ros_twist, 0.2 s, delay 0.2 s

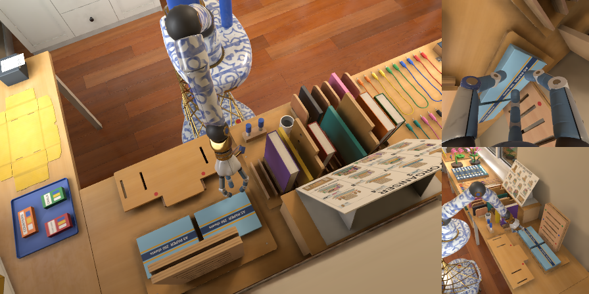R 622 -124 90, 54 -5 -84, 84 6 54, 37, tips 0 -26 147, 23 14 147, -23 13 147. Base. Camera 929 -209 1129, -42 9 -90, 39 92 -9

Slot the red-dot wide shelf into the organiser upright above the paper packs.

twist: {linear: {x: -0.156, y: -0.153, z: 0.038}, angular: {x: -0.46, y: -0.28, z: 0.17}}
gripper: {position: 0.037}
thumb: {thumb_x: 0.000, thumb_y: 0.000, thumb_z: 0.000}
index: {index_x: 0.000, index_y: 0.000, index_z: 0.000}
middle: {middle_x: 0.000, middle_y: 0.000, middle_z: 0.000}
cmd_vel: {linear: {x: 0.000, y: 0.000}, angular: {z: 0.00}}
